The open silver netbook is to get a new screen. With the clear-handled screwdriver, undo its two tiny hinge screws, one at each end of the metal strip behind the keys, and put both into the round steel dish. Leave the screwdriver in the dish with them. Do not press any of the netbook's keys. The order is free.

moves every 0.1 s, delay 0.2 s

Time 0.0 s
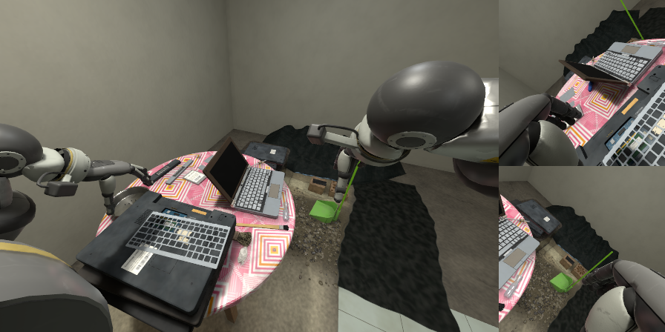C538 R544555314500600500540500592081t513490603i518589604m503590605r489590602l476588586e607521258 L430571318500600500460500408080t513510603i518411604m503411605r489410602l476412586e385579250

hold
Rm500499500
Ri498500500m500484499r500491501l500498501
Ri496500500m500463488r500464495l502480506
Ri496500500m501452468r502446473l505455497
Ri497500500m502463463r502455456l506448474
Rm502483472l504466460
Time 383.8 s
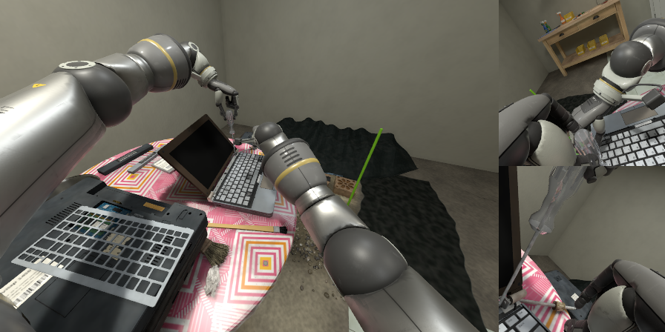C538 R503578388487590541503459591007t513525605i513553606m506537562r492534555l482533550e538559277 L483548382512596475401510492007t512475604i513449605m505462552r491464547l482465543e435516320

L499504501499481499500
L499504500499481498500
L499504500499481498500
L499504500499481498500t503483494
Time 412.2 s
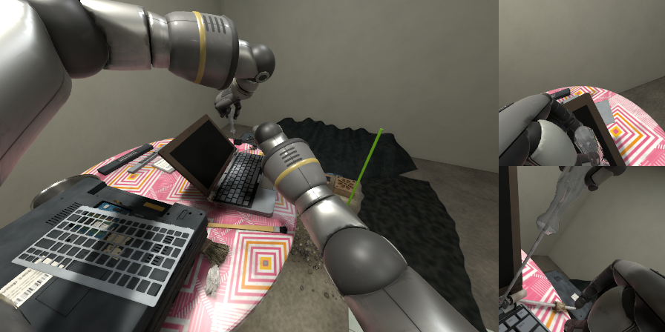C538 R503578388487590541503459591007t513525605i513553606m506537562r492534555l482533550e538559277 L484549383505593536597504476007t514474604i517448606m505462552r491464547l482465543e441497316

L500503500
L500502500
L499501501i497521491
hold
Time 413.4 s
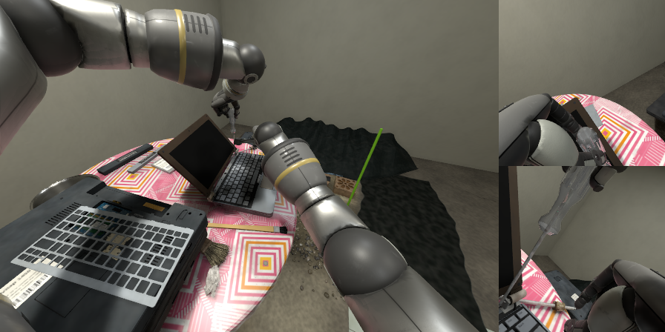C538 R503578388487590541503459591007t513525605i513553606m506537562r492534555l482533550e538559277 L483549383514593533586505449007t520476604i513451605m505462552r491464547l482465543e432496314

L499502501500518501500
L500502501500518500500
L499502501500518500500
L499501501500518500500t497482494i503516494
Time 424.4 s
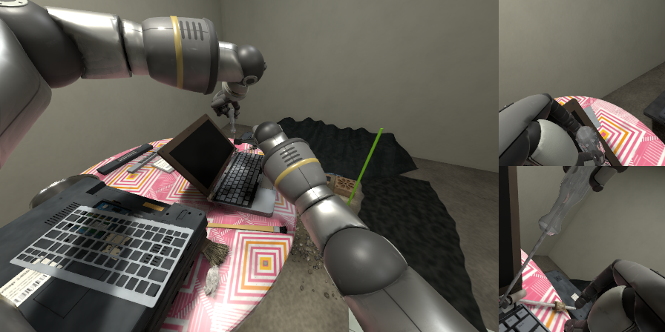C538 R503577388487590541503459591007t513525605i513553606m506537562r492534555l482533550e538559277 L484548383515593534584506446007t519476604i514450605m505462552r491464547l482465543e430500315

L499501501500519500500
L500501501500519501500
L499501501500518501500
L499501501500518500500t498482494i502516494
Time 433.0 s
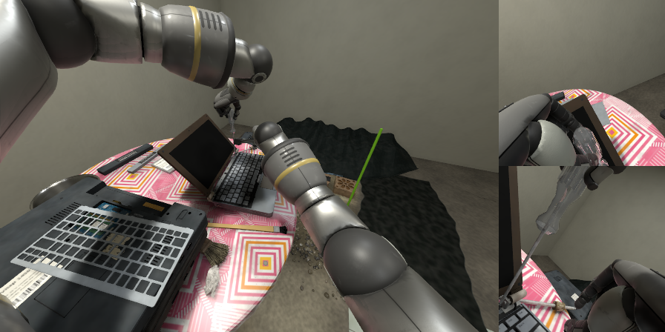C538 R503577388487590541503459591007t513525605i513553606m506537562r492534555l482533550e538559277 L484548383505593537597504475007t512474604i514448606m505462552r491464547l482465543e441498316

hold
hold
Le497513504
hold
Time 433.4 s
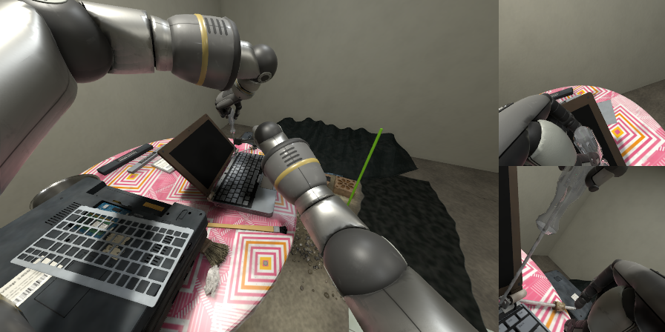C538 R503577388487590541503459591007t513525605i513553606m506537562r492534555l482533550e538559277 L484548383503593537598505479007t514474604i514448606m505462552r491464547l482465543e442499317

hold
hold
Lt507484494
hold
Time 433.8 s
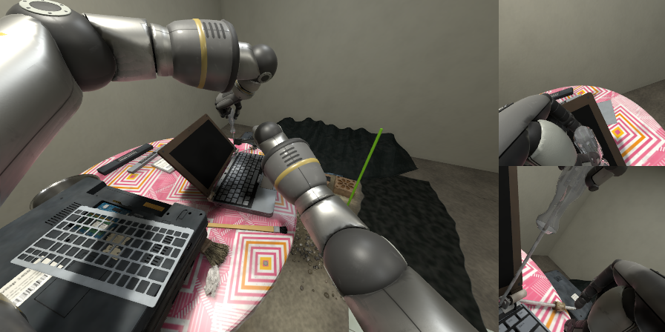C538 R503577388487590541503459591007t513525605i513553606m506537562r492534555l482533550e538559277 L484549383503593537598505479007t514474604i514448606m505462552r491464547l482465543e441502317

hold
hold
hold
hold
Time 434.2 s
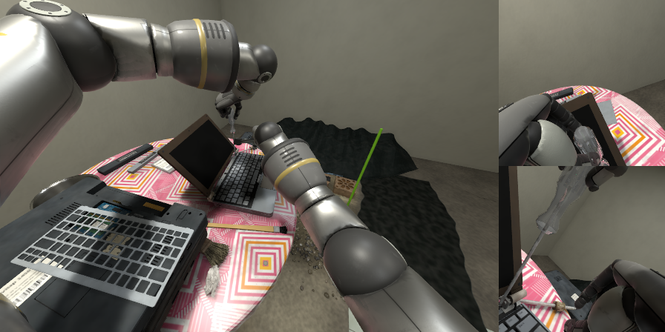C538 R503578388487590541503459591007t513525605i513553606m506537562r492534555l482533550e538559277 L484549383503593537598505479007t514475604i514448606m505462552r491464547l482465543e441502317

L500503500
L500502500
hold
L501501501
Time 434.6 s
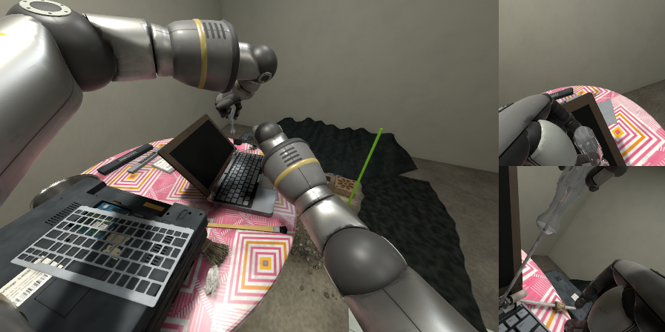C538 R503578388487590541503459591007t513525605i513553606m506537562r492534555l482533550e538559277 L484548383503593537598505479007t514475604i514448606m505462552r491464547l482465543e441502317

hold
L500501500500502500500
L500500500500509500500t499483495
L499500500500516500500
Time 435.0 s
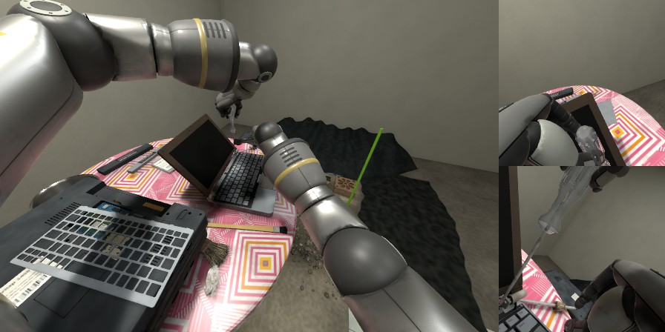C538 R503578388487590541503459591007t513525605i513553606m506537562r492534555l482533550e538559277 L484549383503593536597505478007t521476604i513450605m505462552r491464547l482465543e440501317

L499501500500518500500
L499501501501518500500t498482494
L499501501501519500500
L499501500500519500500
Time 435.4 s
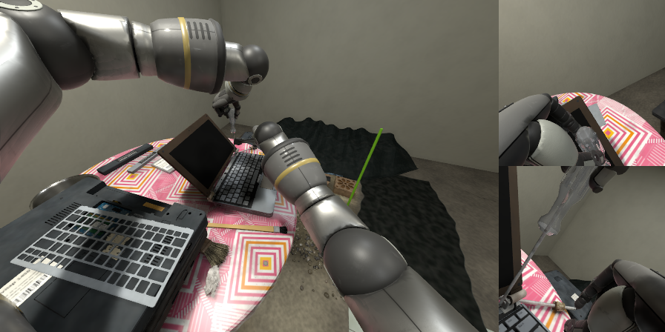C538 R503577388487590541503459591007t513525605i513553606m506537562r492534555l482533550e538559277 L484549383512593535589506454007t519476604i513450605m505462552r491464547l482465543e432501315

L500501501500518501500t497482494
L500500501500518501500
L499500501500518500500
L499501501500519500500
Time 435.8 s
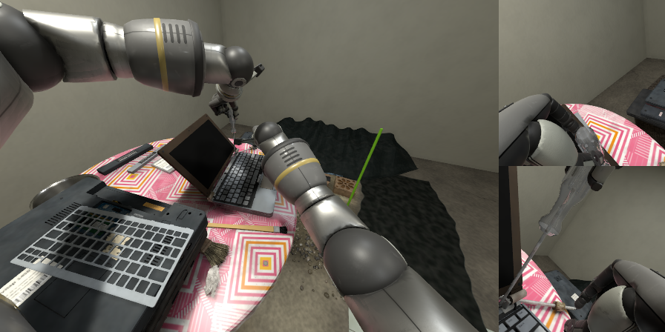C538 R503578388487590541503459591007t513525605i513553606m506537562r492534555l482533550e538559277 L484548383520593531572507431007t517476604i513450605m505462552r491464547l482465543e423501313

L500501501500519501500
L500500501500516500500
L499500500500509500500
L499501500
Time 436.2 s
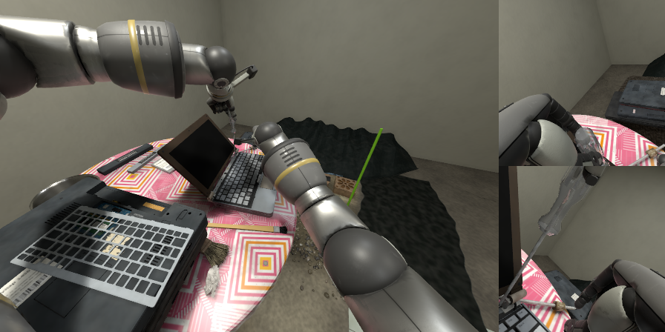C538 R503578388487590541503459591007t513525605i513553606m506537562r492534555l482533550e538559277 L484548383527593524550508414007t516476604i513450605m505462552r491464547l482465543e416503310

Lt498482494i503517493
hold
hold
hold
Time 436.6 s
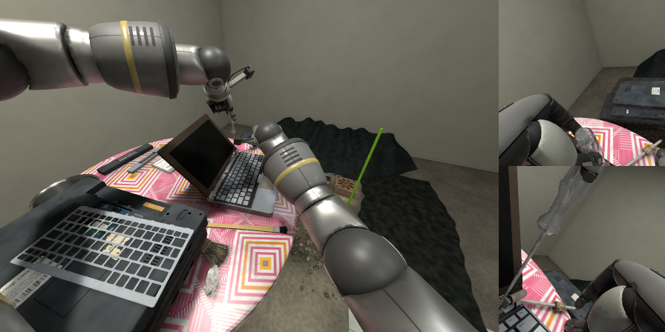C538 R503578388487590541503459591007t513525605i513553606m506537562r492534555l482533550e538559277 L483548383527593524548508413007t515476604i513449605m505462552r491464547l482465543e415503310

L501501501500502499500
L500502501500509499500
L499502501500516500500
L499501501500519501500
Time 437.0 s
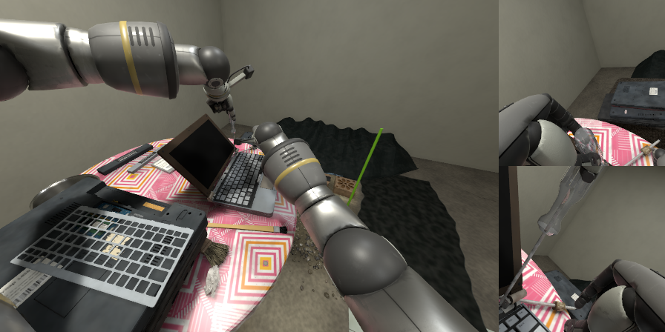C538 R503578388487590541503459591007t513525605i513553606m506537562r492534555l482533550e538559277 L484548383530593522543508410007t515476604i513449605m505462552r491464547l482465543e414503309

L500501501500520501500
L500502501500520501500
L499502501500519501500
L500501501500519501500t499483494
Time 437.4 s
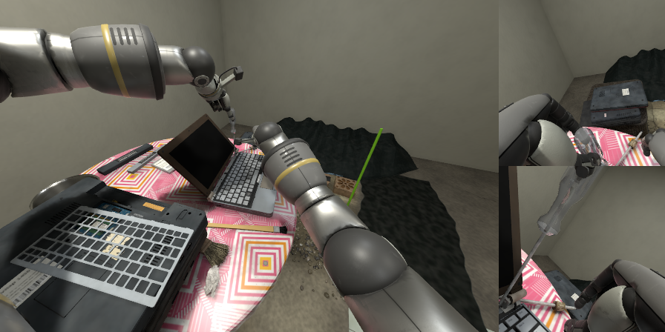C538 R503578388487590541503459591007t513525605i513553606m506537562r492534555l482533550e538559277 L484548383533593513515508401007t514476604i513449605m505462552r491464547l482465543e408506307

L500501502500519500500
L500501502501519500500
L500501501501520501500
L500501501500520501500
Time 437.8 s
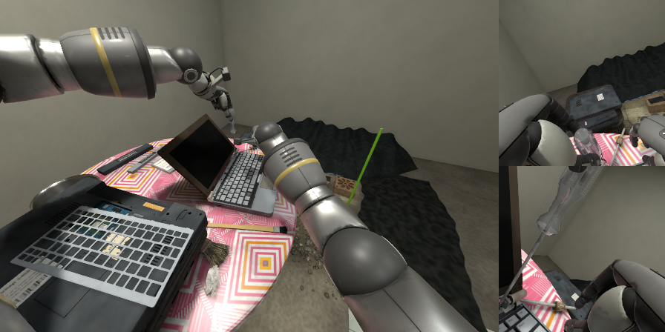C538 R503578388487590541503459591007t513525605i513553606m506537562r492534555l482533550e538559277 L484548384535594504486509401007t513476604i513449605m505462552r491464547l482465543e406508306

L500501501500519501500
L500501501501519501500
L501501501501519501500
L501501501500519501500
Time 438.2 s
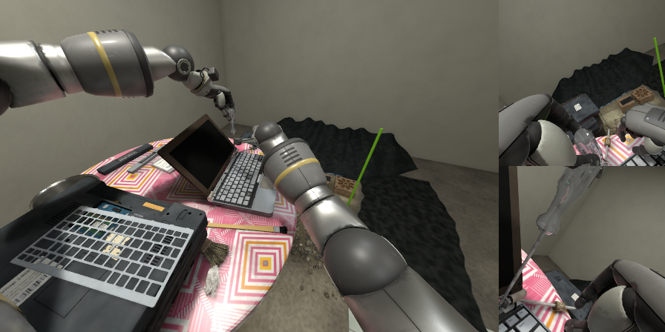C538 R503578388487590541503459591007t513525605i513553606m506537562r492534555l482533550e538559277 L484548384533594494457509410007t513476604i513449605m505462552r491464547l482465543e406510307

L501501501500519501500
L501500501501520500500
L500501501501520500500
L500501501500519501500
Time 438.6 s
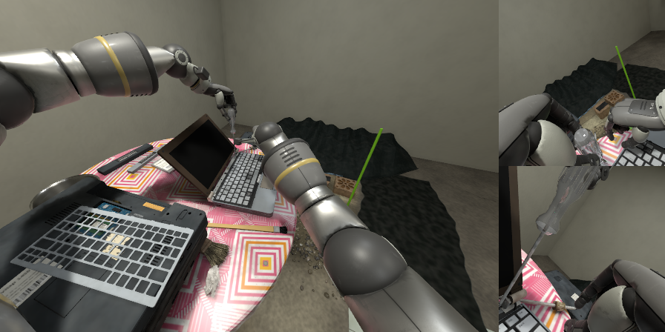C538 R503578388487590541503459591007t513525605i513553606m506537562r492534555l482533550e538559277 L484548384529594485433509426007t513476604i513449605m505462552r491464547l482465543e410514310

L501501501500519502500
L502501501501519501500
L501501501501519501500
L501501500500519501500
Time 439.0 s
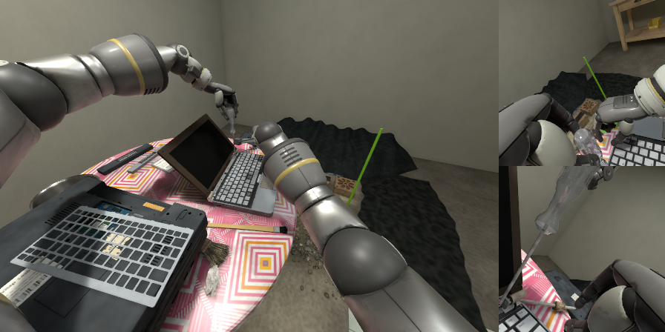C538 R503578388487590541503459591007t513525605i513553606m506537562r492534555l482533550e538559277 L484548384523595478414509449007t513476604i513449605m505462552r491464547l482465543e418516315

L502502500500519501500
L501502501501519501500
L501501501501517501500
L501501500500510501500
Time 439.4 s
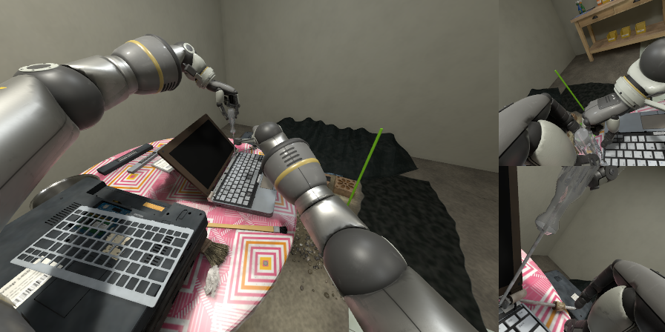C538 R503578388487590541503459591007t513525605i513553606m506537562r492534555l482533550e538559277 L484548384515595473403508476007t513476604i513449605m505462552r491464547l482465543e432517319

hold
hold
hold
hold
L499502500
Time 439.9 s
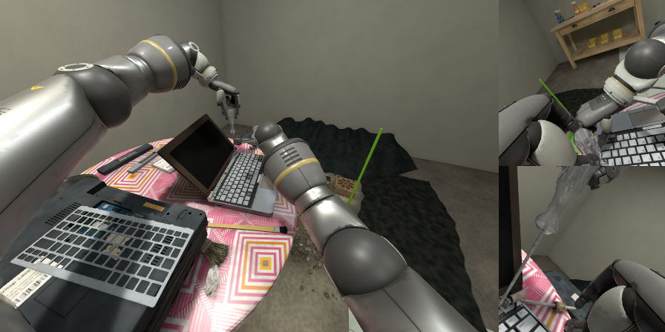C538 R503578388487590541503459591007t513525605i513553606m506537562r492534555l482533550e538559277 L484548384512595472401508485007t513476604i513449605m505462552r491464547l482465543e438517320

L499502500500497500500
L499502501500490500500
L499503501500483500500
L499503500500481499500
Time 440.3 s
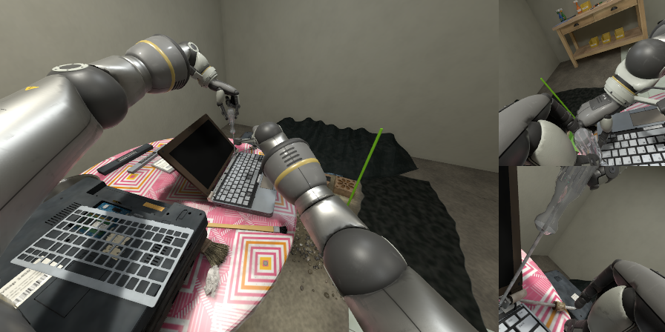C538 R503578388487590541503459591007t513525605i513553606m506537562r492534555l482533550e538559277 L484548384513595473403508479007t513476604i513449605m505462552r491464547l482465543e434517319

L498503500500481499500
L498503501500480499500
L499503500499480499500
L499504500499480499500
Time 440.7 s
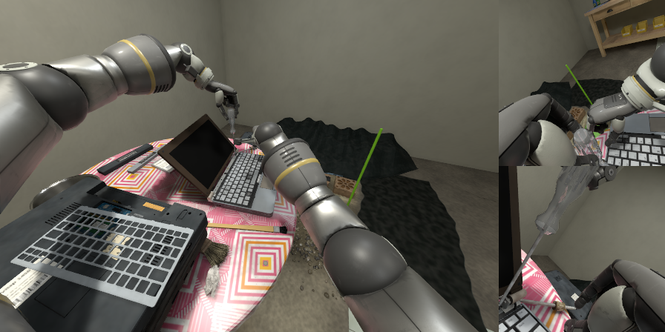C538 R503578388487590541503459591007t513525605i513553606m506537562r492534555l482533550e538559277 L484548384522595478413509452007t512476604i513449605m505462552r491464547l482465543e419516315

L499504500500480499500
L499504500500480499500t504483494
L499504500499480499500
L499504499499480500500
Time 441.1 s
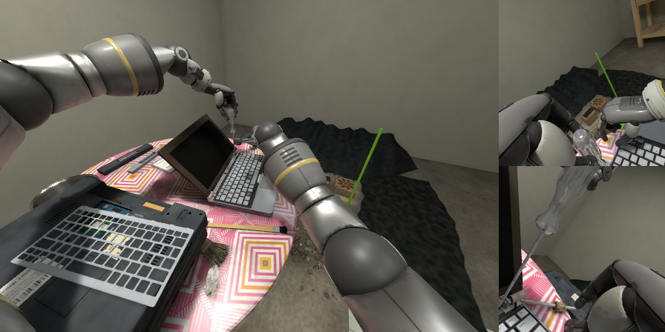C538 R503578388487590541503459591007t513525605i513553606m506537562r492534555l482533550e538559277 L484548384529595485431510429007t510476604i514449605m505462552r491464547l482465543e411514311

L499504499500481500500
L499504500500480499500t506482495
L499505499499480499500
L500504499499481499500
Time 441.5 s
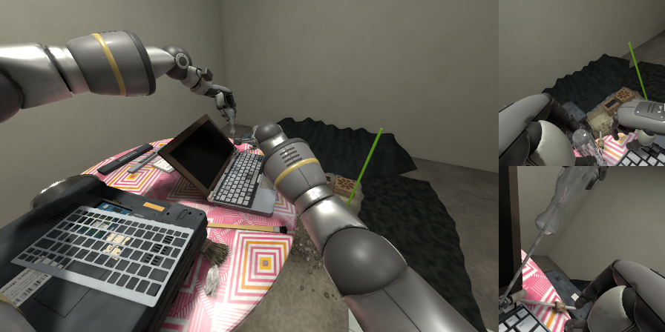C538 R503578388487590541503459591007t513525605i513553606m506537562r492534555l482533550e538559277 L484548384533594493454509412007t510476603i514449605m505462552r491464547l482465543e407509307

L500504499500480499500
L500505499500480499500t508482495
L500505499499480499500
L500504499499480499500
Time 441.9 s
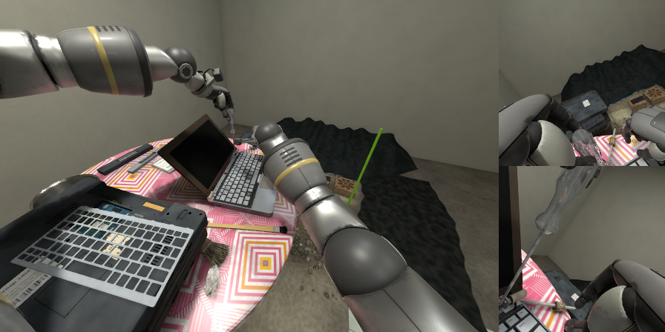C538 R503578388487590541503459591007t513525605i513553606m506537562r492534555l482533550e538559277 L484549384535594503482510402007t510476604i514449605m505462552r491464547l482465543e406504306

L500505499500480500500
L500505500500480500500
L500505500499480499500t509482494
L500505499499480499500
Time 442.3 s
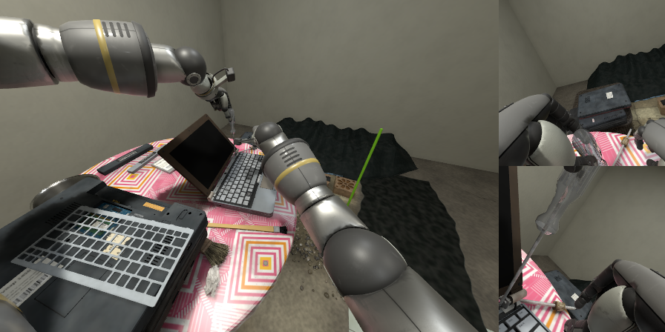C538 R503578388487590541503459591007t513525605i513553606m506537562r492534555l482533550e538559277 L484549384533593512511509401007t510476604i514449605m505462552r491464547l482465543e409501306

L500504499499480499500
L501504499500480499500
L501505499500480500500
L501505499499480500500
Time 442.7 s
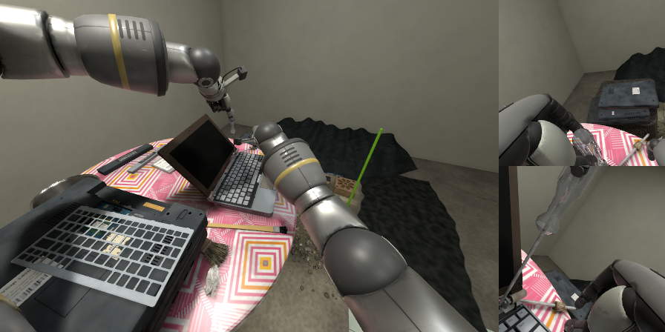C538 R503578388487590541503459591007t513525605i513553606m506537562r492534555l482533550e538559277 L484548383530593521539508408007t511475604i514449605m505462552r491464547l482465543e414498308

L500505500499480499500t510482494i502517493
L500505500500480499500
L500504499499480499500
L501504499499480499500
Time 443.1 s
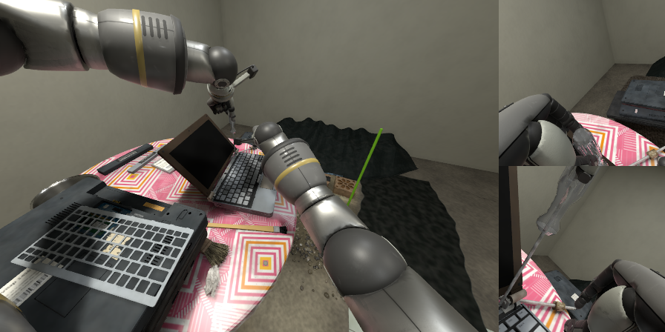C538 R503578388487590541503459591007t513525605i513553606m506537562r492534555l482533550e538559277 L484549383524593529564507423007t512476604i513449605m505462552r491464547l482465543e422495310

L501505500499480499500
L501505500499480500500
L501505500499480500500i503516494
L501505500500480499500
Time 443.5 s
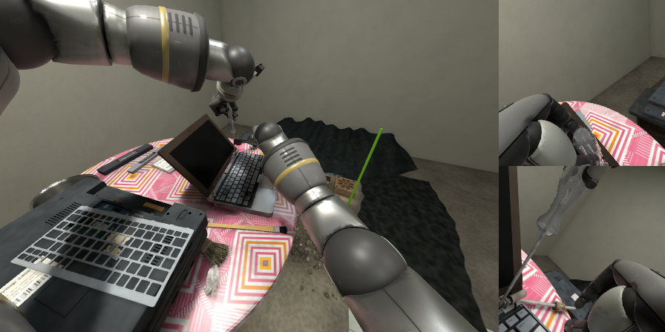C538 R503577388487590541503459591007t513525605i513553606m506537562r492534555l482533550e538559277 L484549383516593533583505445008t513476604i513449605m505462552r491464547l482465543e431494313

L501505500500480499500
L501505500499480499500
L501505500499483499500
L500505500499490500500
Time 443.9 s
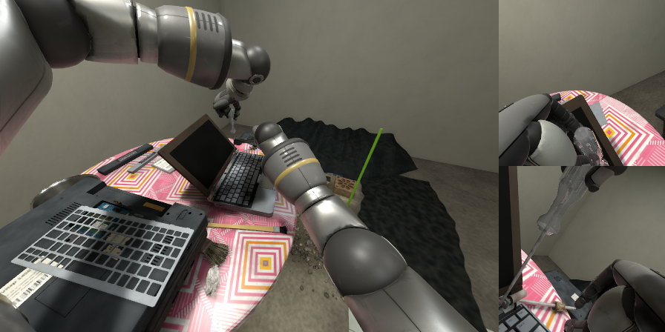C538 R503578388487590541503459591007t513525605i513553606m506537562r492534555l482533550e538559277 L484549383507593536596504472007t513475604i515449605m505462552r491464547l482465543e440495315

hold
L500505501500499500500
hold
L500501501500500500500
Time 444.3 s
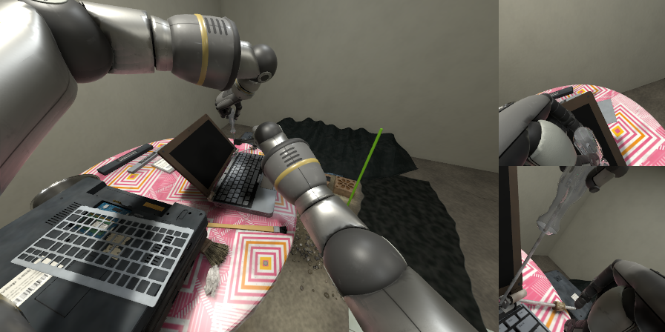C538 R503578388487590541503459591007t513525605i513553606m506537562r492534555l482533550e538559277 L484549383504593536598504480007t513475604i515449606m505462552r491464547l482465543e442499317

Le498505502
L499503501e498510503
Le497507502
Lt499483495
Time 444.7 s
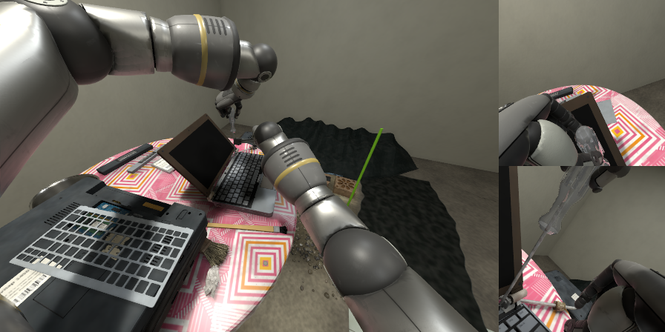C538 R503577388487590541503459591007t513525605i513553606m506537562r492534555l482533550e538559276 L483549383504593536598504480007t520475604i514449605m505462552r491464547l482465543e441500317

L501502500
hold
hold
L500501500500500499500t498483494
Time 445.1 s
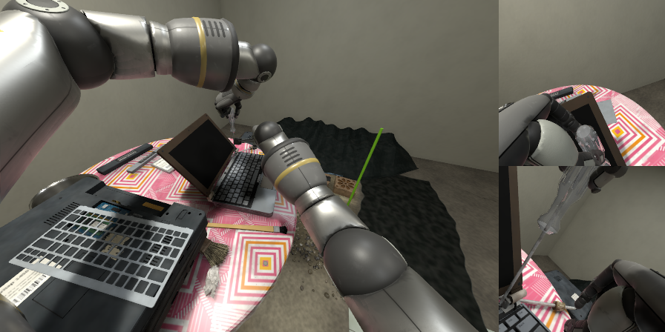C538 R503577388487590541503459591007t513525605i513553606m506537562r492534555l482533550e538559277 L483548383504593536598504480007t519475604i514449605m505462552r491464547l482465543e441501317

L500501499501502499500
L499501499501509499500
L499501500501516500500
L499501501501518500500t498483494i502517493
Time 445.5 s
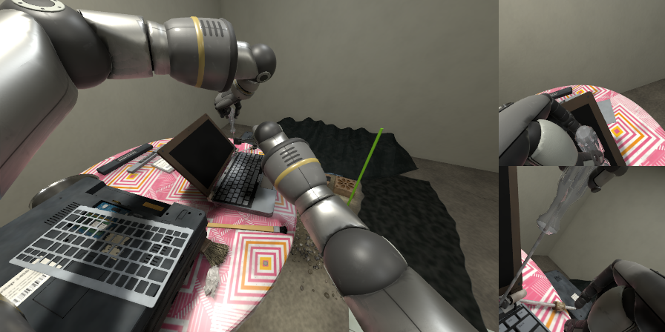C538 R503577388487590541503459591007t513525605i513553606m506537562r492534555l482533550e538559277 L483548382506593537596504474007t518475604i514449605m505462552r491464547l482465543e438500317

L499501501500519500500
L499501501500519501500
L499501501501518501500
L500501501501518500500t498482494i503516494
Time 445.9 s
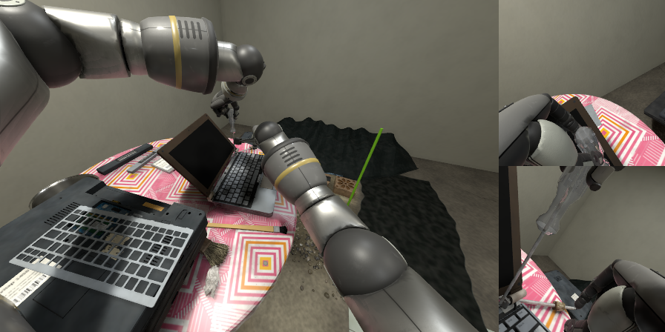C538 R503577388487590541503459591007t513525605i513553606m506537562r492534555l482533550e538559277 L483548382515593534585505448007t517476604i513450605m505462552r491464547l482465543e429500314

L499501501500519500500
L499501501500519501500
L500500501500518501500
L500500501501518500500
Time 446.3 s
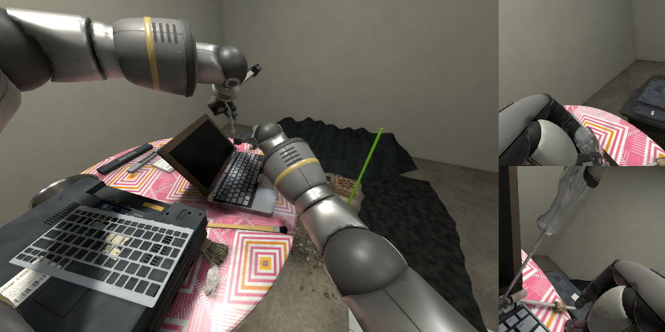C538 R503577388487590541503459591007t513525605i513553606m506537562r492534555l482533550e538559277 L483548383523593530567507426007t516476604i514449605m505462552r491464547l482465543e421501312

L499501501501519500500
L499500501500519501500t499483494i503517493
L500500501500518501500
L500500501501518500500
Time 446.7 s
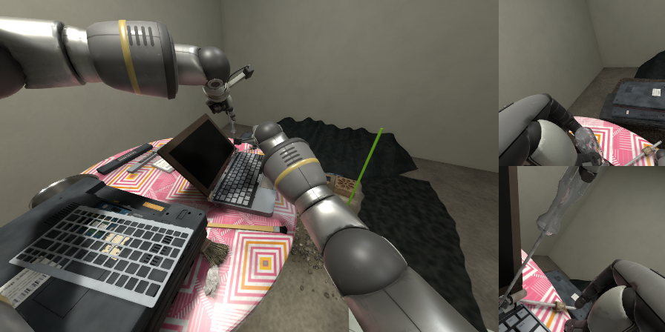C538 R503577388487590541503459591007t513525605i513553606m506537562r492534555l482533550e538559277 L483548383530593523543508410007t515476604i514449605m505462552r491464547l482465543e413503309

L499500501501518500500
L500500502500518501500
L500500502500518501500
L500501501501519501500
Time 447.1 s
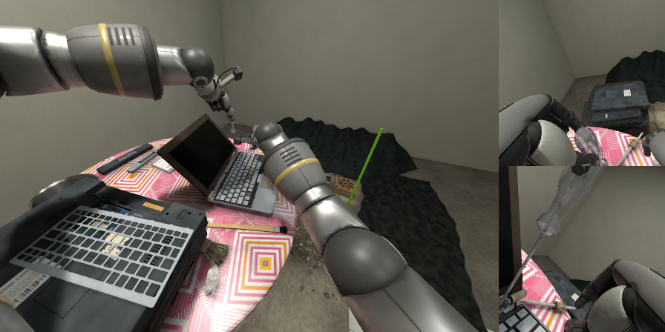C538 R503577388487590541503459591007t513525605i513553606m506537562r492534555l482533550e538559277 L483548383534593514517509402007t513475604i517449606m505462552r491464547l482465543e408505307

L499501501501518500500t503483495
L500500501501518500500
L500500501501519501500
L500501501501519501500
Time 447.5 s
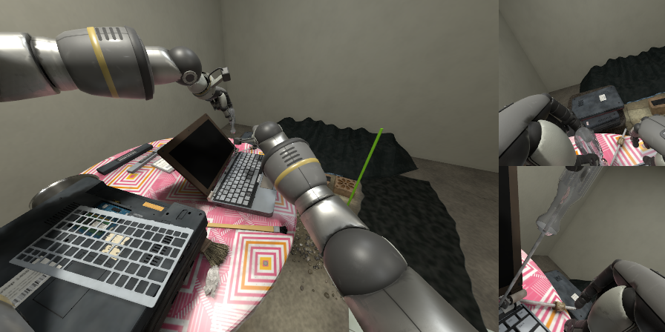C538 R503577388487590541503459591007t513525605i513553606m506537562r492534555l482533550e538559277 L483548383536593505489510401007t513475604i517449606m505462552r491464547l482465543e405507305

L501501501500518501500
L501501501500518501500t503482494
L501500501501519501500
L500500501501519501500
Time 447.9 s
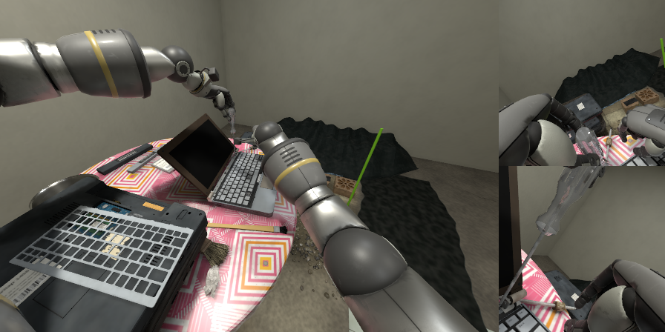C538 R503577388487590541503459591007t513525605i513553606m506537562r492534555l482533550e538559277 L484548383535594496462510408007t514475604i517449606m505462552r491464547l482465543e405509306

L500501501501518501500
L501501501501518501500
L501500501501519501500t504482494i500518493
L501501501501519501500
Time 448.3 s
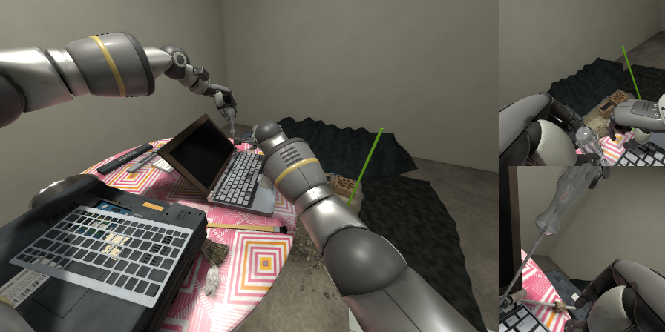C538 R503577388487590541503459591007t513525605i513553606m506537562r492534555l482533550e538559277 L484548383531594487438510423007t514475604i517449606m505462552r491464547l482465543e408513309

L500501501501518501500
L501500500501518501500
L501500500501519501500
L501501501500519501500
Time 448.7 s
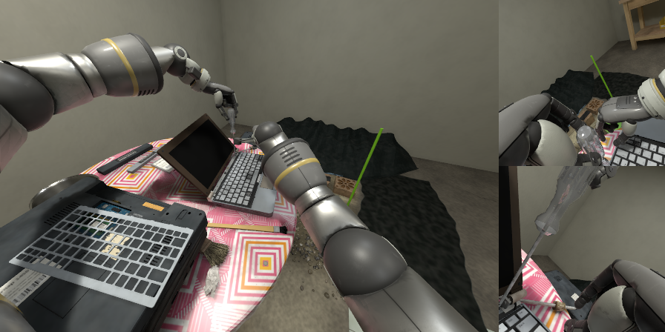C538 R503577388487590541503459591007t513525605i513553606m506537562r492534555l482533550e538559277 L484548383525595481418510443007t516475604i519449606m505462552r491464547l482465543e415515313

L501501501500518501500t503482494i498519492
L501501500501518501500
L501501500501518501500
L501501500500518501500
